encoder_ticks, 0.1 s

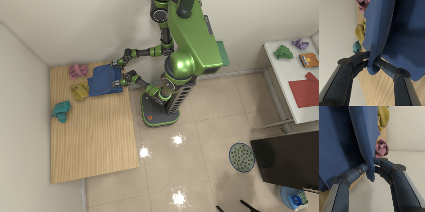R joints 11 -20 95 5 -52 -13, 472 -265 104, 89 0 -45, 45 0 89, 4, tips 0 -13 143, 12 8 146, -12 7 147. L joints -52 0 76 -20 -63 59, 473 -65 104, 89 0 -45, -45 0 -89, 3, tips 0 11 142, 12 -9 147, -12 -9 147. Torso joints 817. Base. Camera 300 579 1524, -13 -27 -95, -98 17 9
2173,1821,3128,2109,1453,1899,4,0,-13,143,12,8,146,-12,7,147,1459,2051,2917,1818,1328,2715,3,0,11,142,12,-9,147,-12,-9,147,817,0,0,2048

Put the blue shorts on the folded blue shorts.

2185,1803,3093,2125,1514,1874,0,0,14,127,12,-15,133,-12,-18,133,1429,2044,2879,1794,1364,2769,0,0,-15,128,12,16,133,-12,15,133,817,0,0,2048
